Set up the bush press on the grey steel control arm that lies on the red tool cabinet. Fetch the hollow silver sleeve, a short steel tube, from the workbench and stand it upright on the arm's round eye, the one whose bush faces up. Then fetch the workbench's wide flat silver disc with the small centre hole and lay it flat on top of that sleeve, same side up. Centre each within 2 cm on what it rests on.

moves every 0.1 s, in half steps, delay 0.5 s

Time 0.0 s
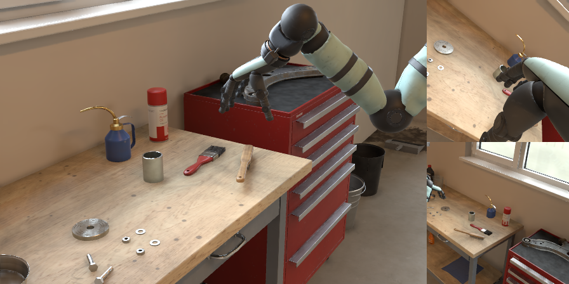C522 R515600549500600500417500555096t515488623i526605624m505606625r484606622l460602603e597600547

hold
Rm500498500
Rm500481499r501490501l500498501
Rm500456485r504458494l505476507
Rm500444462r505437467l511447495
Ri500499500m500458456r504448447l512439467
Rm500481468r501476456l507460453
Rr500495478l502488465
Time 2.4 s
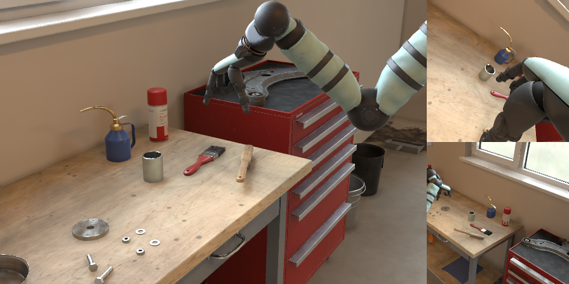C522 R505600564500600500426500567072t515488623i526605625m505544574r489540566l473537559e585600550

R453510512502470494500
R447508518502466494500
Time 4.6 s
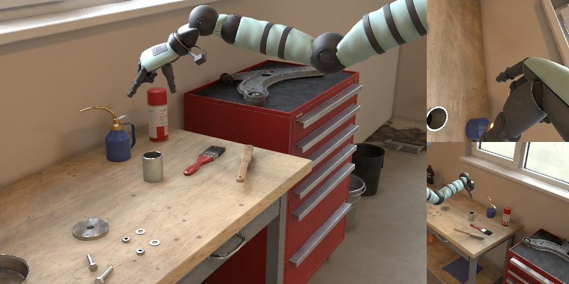C522 R455603606480590538406493467072t515488623i526605625m505544574r489540566l473537559e566572572

R500506500e502508501
R500518500e502518501
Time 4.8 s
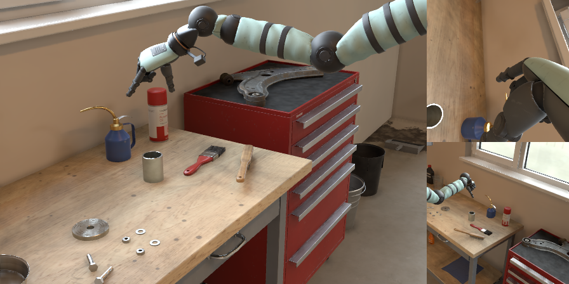C522 R454603607479589540406493466072t515488623i526605625m505544574r489540566l473537559e565571573

R502530501e500530500
R500540500e500538500
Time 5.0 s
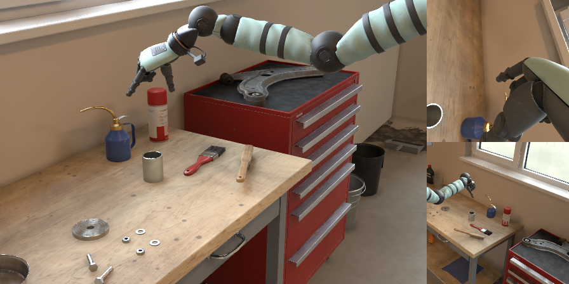C522 R454603607479589540406493466072t515488623i526605625m505544574r489540566l473537559e565571573

R500550500e501544498
R501550498e501544498
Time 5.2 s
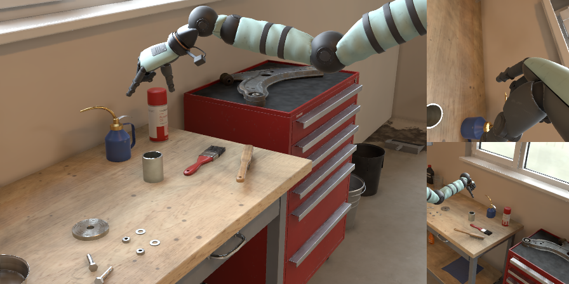C522 R454603607479589540406493466072t515488623i526605625m505544574r489540566l473537559e565572573

R500542500e500540500
R500538500e500540500
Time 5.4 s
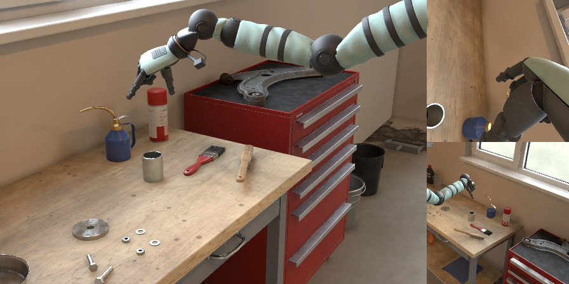C522 R454606607479589540406493466072t515488623i526605625m505544574r489540566l473537559e565573573

R500538500e500540500
R500538500e500538500
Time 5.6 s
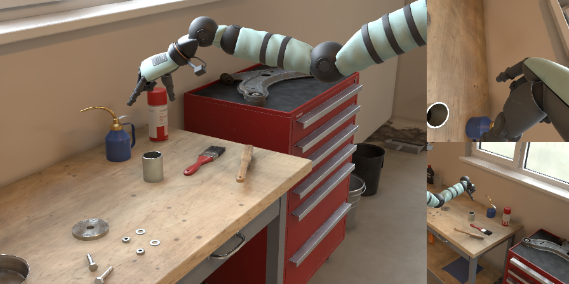C522 R454611607479589540406493466072t515488623i526605625m505544574r489540566l473537559e566578573

R500538500e500538500
R500538500e500538500
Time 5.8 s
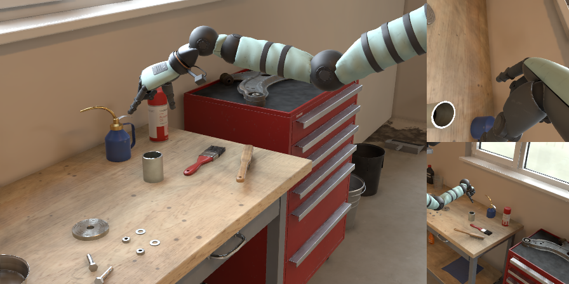C522 R455617607479589540406493466072t515488623i526605625m505544574r489540566l473537559e566583573

R500540500e500538500
R500538500e500538500
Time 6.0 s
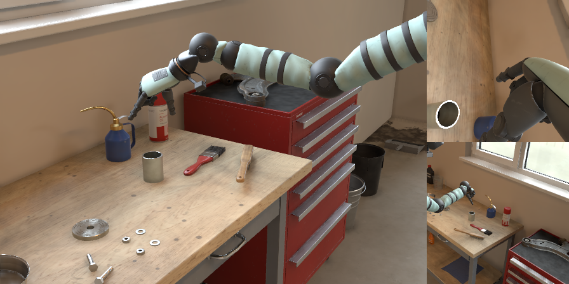C522 R455621607479589540406493466072t515488623i526605625m505544574r489540566l473537559e566587573

R500534500e500538500
R500536500e499538502
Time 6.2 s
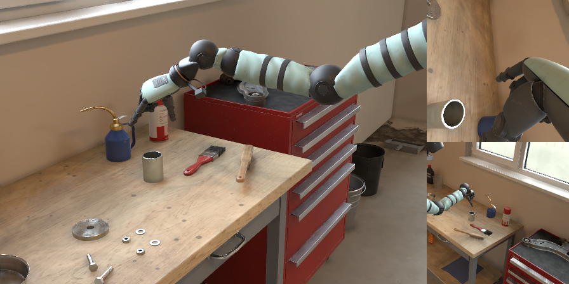C522 R454625607479589540406493466072t515488623i526605625m505544574r489540566l473537559e566591573

R500538500e499540502
R500536500e499540502
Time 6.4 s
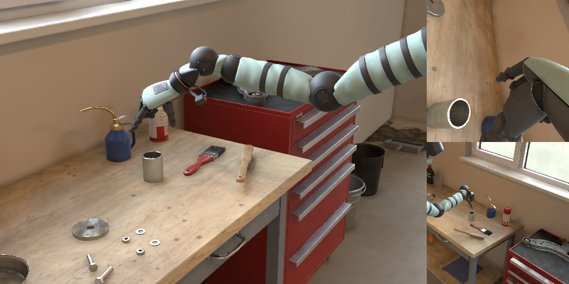C522 R455630607479589540406493466072t515488623i526605625m505544574r489540566l473537559e566596573

R500526500e499534502
R500514500e499520502
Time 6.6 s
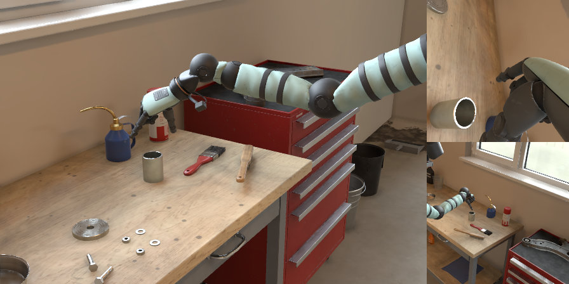C522 R455634607479589540406493466072t515488623i526605625m505544574r489540566l473537559e566600573

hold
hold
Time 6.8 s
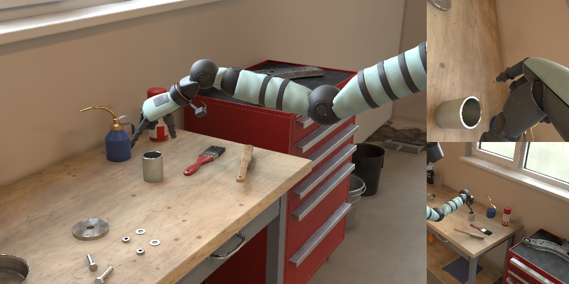C522 R454637607479589540406493466072t515488623i526605625m505544574r489540566l473537559e566604573

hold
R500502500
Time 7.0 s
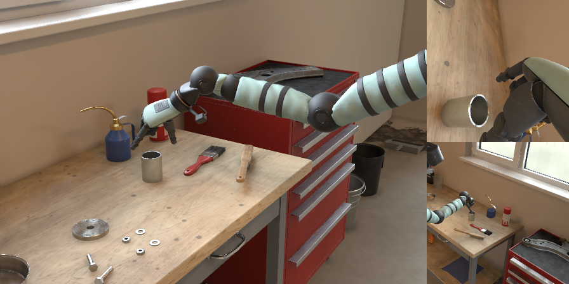C522 R455642607479589540406493466072t515488623i526605625m505544574r489540566l473537559e566609573

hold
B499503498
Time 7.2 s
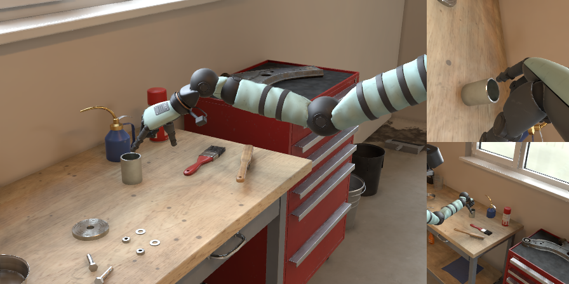C522 R455643607479589540406493466072t515488623i526605625m505544574r489540566l473537559e566611573

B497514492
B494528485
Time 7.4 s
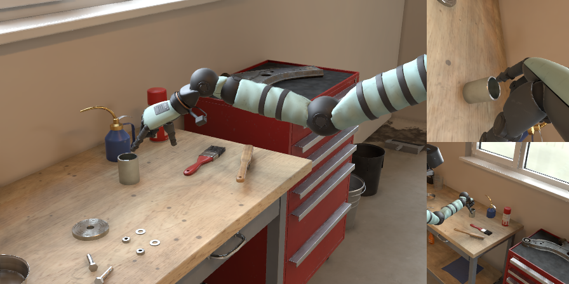C522 R454643607479589540406493466072t515488623i526605625m505544574r489540566l473537559e566611573

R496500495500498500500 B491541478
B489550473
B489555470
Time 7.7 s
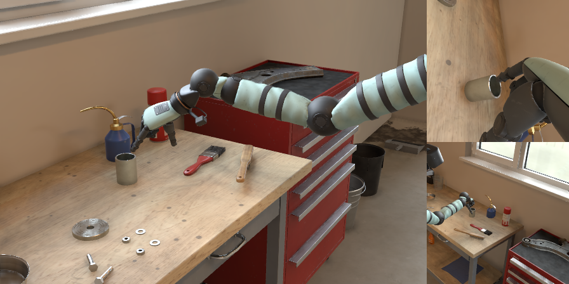C522 R454643607479589540406493466072t515488623i526605625m505544574r489540566l473537559e566611573

B489555470
B490550472
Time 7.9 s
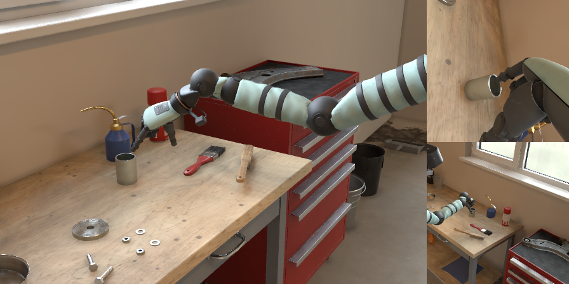C522 R454643607480589540406493467072t515488623i526605625m505544574r489540566l473537559e565611571

R502500501 B491541477
B494529483
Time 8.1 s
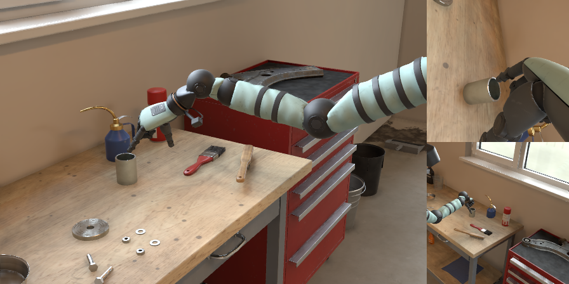C522 R453643606480589541405493469072t515488623i526605625m505544574r489540566l473537559e561611566

B497515491
hold
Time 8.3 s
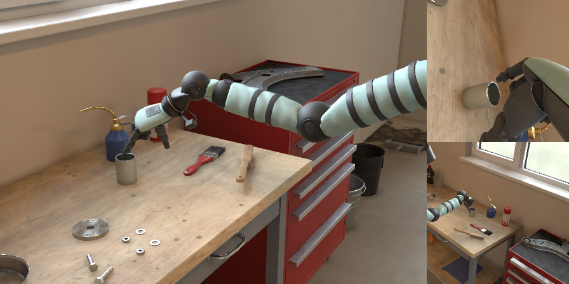C522 R449643603482589542404493474072t515488623i526605625m505544574r489540566l473537559e557611559

hold
hold
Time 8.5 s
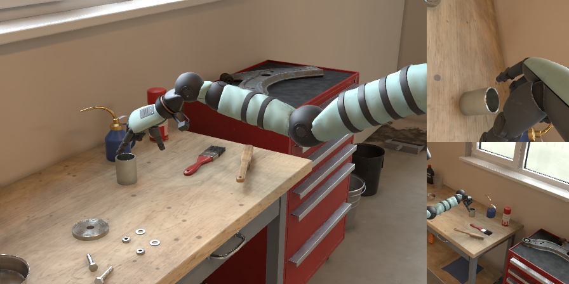C522 R446643601484589542403493478072t515488623i526605625m505544574r489540566l473537559e552611553

hold
hold
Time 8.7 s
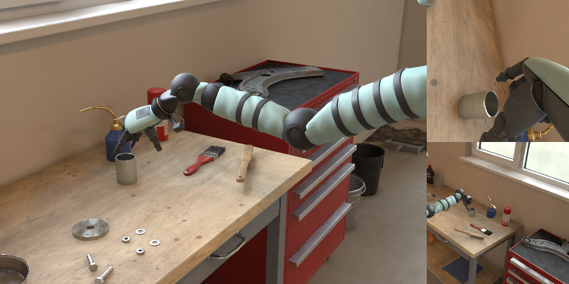C522 R444643600485589543402493481072t515488623i526605625m505544574r489540566l473537559e548611549

R497500501
R485500504502502501500t500503501i500496501
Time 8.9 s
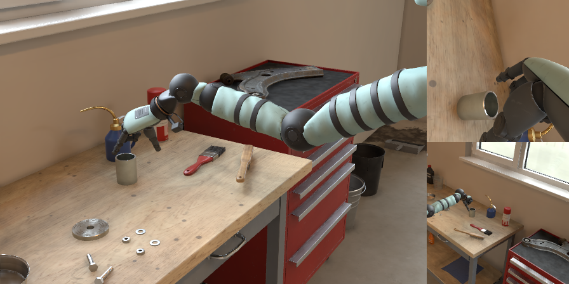C522 R444643600486589543402493482072t515488623i526605625m505544574r489540566l473537559e548611548

R470502509505504503500t500507501i499493501
R460512514508508503500t500508501
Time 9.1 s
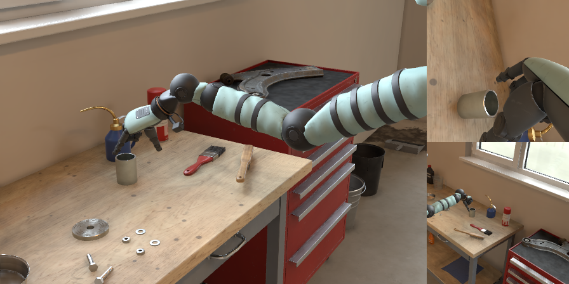C522 R444643600486589543402493481072t515488623i526605625m505544574r489540566l473537559e548611548

R459524518511508502500t500511503i499488502m500500499r500500499l500500499
R473538518509506501500t500501500i500499500m500499500l500501500
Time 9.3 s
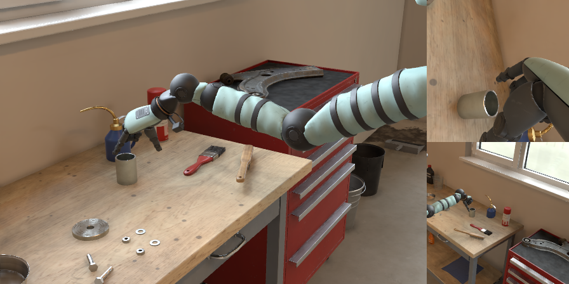C522 R444643600486589543402493481072t515488623i526605625m505544574r489540566l473537559e548611548

R490548515504502501500t500502500i500498500m500500501
R499546509t500516501i499486501m500500499r500500499l500500499
